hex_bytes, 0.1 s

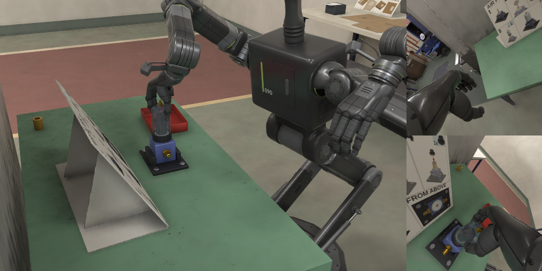R -125 491 1115, 0 100 0, -61 0 79, 48, tips 16 13 124, 23 76 125, 6 76 125, -10 40 60, -21 39 54. L 297 410 767, 0 100 0, 82 0 57, 52, tips 15 -13 124, 21 -80 125, 4 -80 125, -12 -81 122, -28 -83 109. Base. Camera 652, 0 45 89, 100 0 0

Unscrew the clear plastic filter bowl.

800800800800800561A7B7FF7EF80C80080C80A80080080080180B7EC7FC80A7F480080080080080080074C800800800800800800800800800800800800800800800800800800
